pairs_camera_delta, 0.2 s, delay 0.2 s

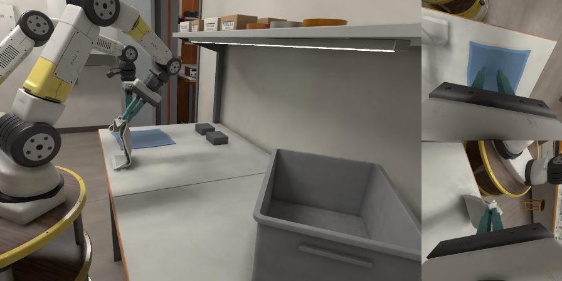R -319 -86 1045, -62 78 5, -70 -53 -47, 7. L -384 -137 1298, -6 94 33, -39 -33 86, 30. Camera 473, 6 -94 -33

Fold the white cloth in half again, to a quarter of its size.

R: position x=+40 y=-7 z=+13 rotation rx=-2.3 ry=-2.2 rz=+5.9 grip=-1 | L: position x=+0 y=+0 z=+0 rotation rx=+0.0 ry=+0.0 rz=+0.1
